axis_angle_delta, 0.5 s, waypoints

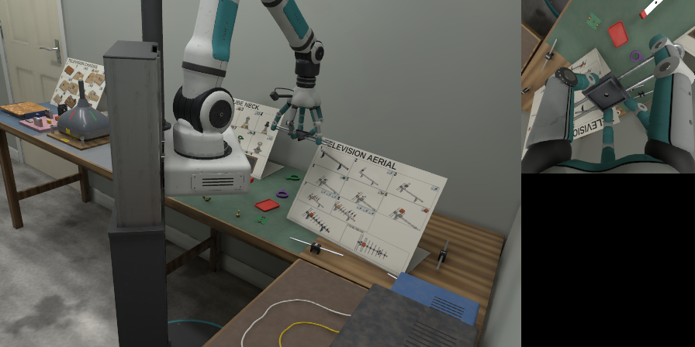R 393 226 290, 1 -1 -100, 80 60 0, 55, tips 0 -36 147, 89 -29 145, 21 29 146, -21 29 146, -89 -29 145. Base. Camera -28 -948 676, 23 89 -40, 97 -22 7

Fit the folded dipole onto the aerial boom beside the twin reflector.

position: -8.6 9.4 -0.4; rotation: 0.02 0.00 -1.00 19.4; gripper: 4.0; thumb: 0.0 1.4 -0.5; index: 0.0 0.0 0.0; middle: -0.1 -1.2 -0.3; ring: 0.1 -1.3 -0.4; little: 0.0 0.0 0.0
base: 0.0 0.0 0.0
